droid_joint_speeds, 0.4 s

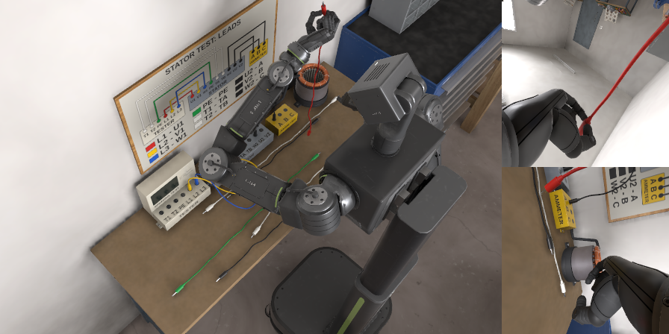R joints -27 1 26 126 -163 44 130, 372 -391 951, 31 -53 -79, 94 30 17, 13, tips 14 22 90, 14 58 92, 6 37 62, -8 34 56, -18 32 50. L joints 71 13 -55 113 -39 4 22, 394 -163 1515, 52 -67 53, 84 50 -19, 2, tips 14 -29 90, 15 -48 92, 5 -38 52, -8 -36 47, -18 -35 42. Torso joints 878. Base. Camera -180 704 2383, 37 -38 -85, -72 -70 1

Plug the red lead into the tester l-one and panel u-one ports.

[0.00, 0.00, 0.00, 0.00, 0.00, 0.00, 0.00, 0.84, 0.000, 0.000, 0.000, 0.000, 0.000, 0.000, 0.000, 0.000, 0.000, 0.000, 0.000, 0.000, 0.000, 0.000, 0.000, 0.00, 0.00, 0.00, 0.00, 0.00, 0.00, 0.00, 1.00, 0.000, 0.000, 0.000, 0.000, 0.000, 0.000, 0.000, 0.000, 0.000, 0.000, 0.000, 0.000, 0.000, 0.000, 0.000, 0.000, 0.000, 0.000, 0.000]
